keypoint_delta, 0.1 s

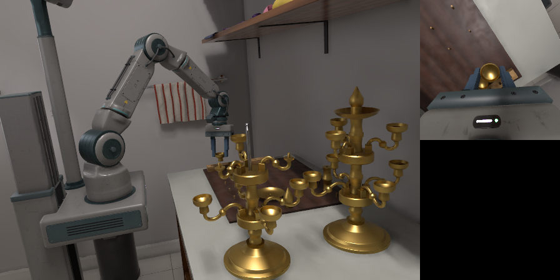R 6 383 1331, -7 98 -19, -93 0 36, 43. Base. Camera 479, -2 23 97, 100 10 0

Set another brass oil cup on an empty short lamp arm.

R511463457489500502508500495 B500500500
